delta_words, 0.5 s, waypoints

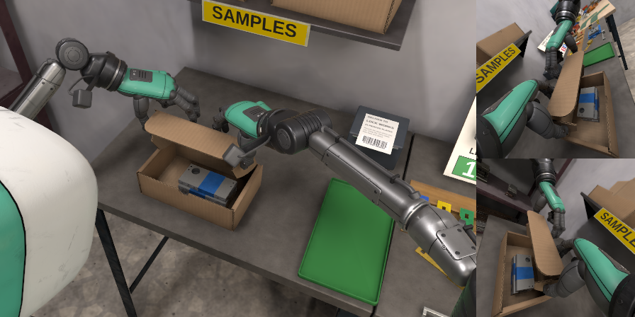R 8 548 569, -16 95 26, -52 -30 80, 68, tips 14 5 124, 24 88 125, 6 88 125, -10 40 66, -21 39 59. L -111 550 626, 28 96 4, -95 28 -11, 68, tips 14 -5 124, 23 -88 125, 6 -88 125, -10 -40 66, -21 -39 60. Base. Camera 1549, 2 71 70, 100 -3 0

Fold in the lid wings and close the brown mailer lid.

R left 6 down 33 near 18 tipnear 1 close 3t502503500i500499500m500500500r500500499l500500499 L left 12 down 34 near 17 tipaway 0 close 21t501492500i500506500m500505500r500500497l500500497 B500500500
